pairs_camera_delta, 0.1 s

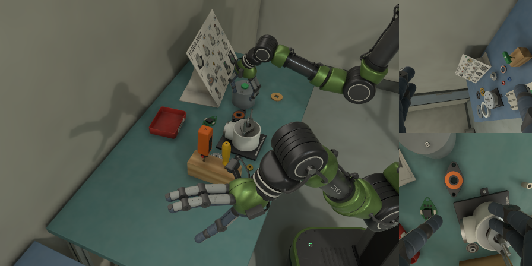R 178 -162 1446, 2 72 69, 85 36 -40, 61, tips 0 -39 145, 12 38 146, -12 38 147. L -18 161 659, -92 39 5, 30 62 72, 126, tips 0 75 145, 12 -74 147, -12 -74 147. Base. Camera 1888, 0 -72 -70

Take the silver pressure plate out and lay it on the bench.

R: position x=+5 y=+18 z=-56 rotation rx=-0.2 ry=-2.9 rz=-2.8 grip=+1 thumb thumb_x=+0 thumb_y=+0 thumb_z=+0 index index_x=+0 index_y=+0 index_z=+0 middle middle_x=+0 middle_y=+0 middle_z=+0 | L: position x=+0 y=+0 z=+0 rotation rx=+0.0 ry=+0.1 rz=+0.0 | base forward=+0 left=+0 turn_left=+0.0
